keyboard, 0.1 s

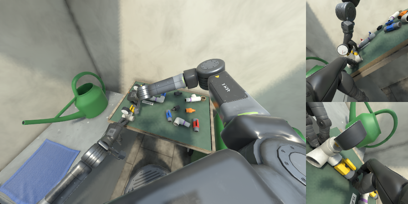R -120 558 469, 12 93 36, -95 0 33, 1, tips 16 36 124, 16 60 125, 6 45 63, -10 43 56, -22 42 51. L -177 581 269, 9 91 41, -20 42 -88, 96, tips 15 12 123, 23 -106 124, 6 -106 125, -10 -40 66, -22 -39 60. Base. Head -20 49. Camera 599, 0 76 65, 100 0 0

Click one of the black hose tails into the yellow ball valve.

R> s2 x1 thumb 1 5 -3 index 1 -7 -5 L> w2
